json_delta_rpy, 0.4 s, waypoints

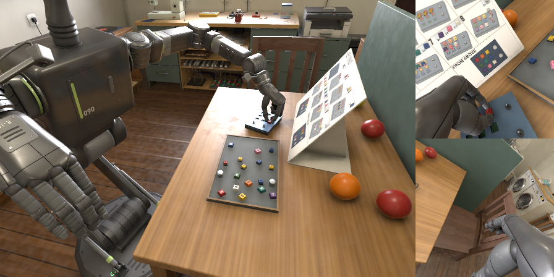R 409 -293 289, 0 0 -100, 100 0 0, 96, tips 15 -12 123, 21 106 124, 4 106 125, -13 107 122, -28 104 102. L 496 434 37, 0 -15 -99, -100 5 -1, 2, tips 15 -33 124, 16 -57 126, 7 -44 72, -9 -41 64, -21 -39 57. Camera 704 -387 560, -42 68 -60, 87 50 -4

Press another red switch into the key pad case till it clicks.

{"right": {"position": {"x": 0.1, "y": 0.3, "z": 0.0}, "rotation": {"roll": 0.1, "pitch": 0.0, "yaw": 0.0}}, "left": {"position": {"x": 0.1, "y": -0.2, "z": -0.4}, "grip": 0.07, "thumb": {"thumb_x": 0.7, "thumb_y": 3.5, "thumb_z": 0.1}, "index": {"index_x": -0.1, "index_y": -3.3, "index_z": 0.2}, "middle": {"middle_x": 0.0, "middle_y": 0.0, "middle_z": -0.1}, "ring": {"ring_x": -0.1, "ring_y": -0.2, "ring_z": 0.0}, "little": {"little_x": 0.2, "little_y": 0.0, "little_z": 0.5}}}
